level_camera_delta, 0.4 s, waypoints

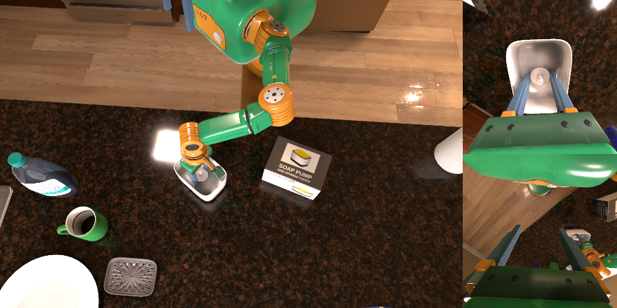R -129 585 617, 0 100 0, 65 0 -76, 80. L -91 878 313, 1 100 -3, -62 -2 -78, 40. Camera 1842, 0 92 39, 100 0 0

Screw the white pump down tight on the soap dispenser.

R500500500500500500500 L500508500501566499490
